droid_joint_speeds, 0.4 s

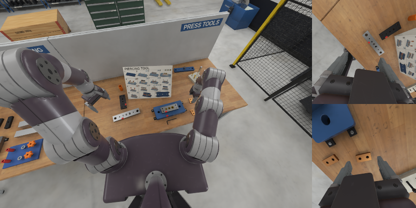R joints 24 77 -7 77 1 34 -113, 515 -388 56, 0 1 -100, 100 -3 0, 78. L joints 20 9 11 120 0 40 35, 358 295 313, 1 1 -100, 82 -58 0, 94. Torso joints 853. Base. Camera 10 -8 863, 50 -4 -86, -9 -100 0

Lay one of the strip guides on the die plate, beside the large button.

[0.01, 0.03, -0.01, -0.04, 0.00, 0.02, -0.01, 0.17, 0.00, 0.00, 0.00, 0.00, 0.00, 0.00, 0.00, 0.00, 0.000, 0.000, 0.000, 0.000]
